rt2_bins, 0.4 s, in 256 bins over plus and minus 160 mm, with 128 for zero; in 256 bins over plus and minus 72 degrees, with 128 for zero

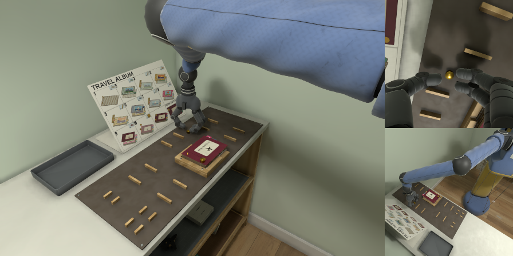R 654 -907 20, 1 0 -100, -99 11 -1, 26, tips 0 -25 159, 15 24 160, -15 23 160. Base. Camera 358 16 633, 24 -81 -53, -96 -29 0

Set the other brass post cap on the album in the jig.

0 128 128 115 128 128 128 211 128 128 128 128 128 128 128 128 128 128 128 128
